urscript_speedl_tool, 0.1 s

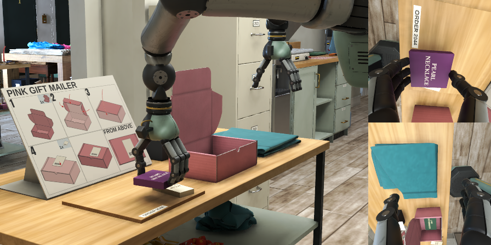R 304 215 1909, 0 100 1, 83 0 -56, 126, tips 0 -75 145, 23 74 147, 0 74 147, -23 74 147. L -62 361 1330, -1 100 1, -87 -2 49, 78, tips 0 50 145, 23 -47 146, 0 -46 146, -23 -46 146. Camera 433, 0 18 98, 100 0 0

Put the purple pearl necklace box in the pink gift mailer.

speedl(in_tool([0.000, 0.000, 0.000, 0.00, 0.00, 0.00]), a=5) # right
rq_move(0) # right
set_thumb([0.000, 0.000, 0.000]) # right
set_index([0.000, 0.000, 0.000]) # right
set_middle([0.000, 0.000, 0.000]) # right
set_ring([0.000, 0.000, 0.000]) # right
speedl(in_tool([-0.249, 0.037, -0.099, -0.03, 0.00, 0.08]), a=5) # left
rq_move(127) # left
set_thumb([0.000, 0.000, 0.000]) # left
set_index([0.000, 0.000, 0.000]) # left
set_middle([0.000, 0.000, 0.000]) # left
set_ring([0.000, 0.000, 0.000]) # left
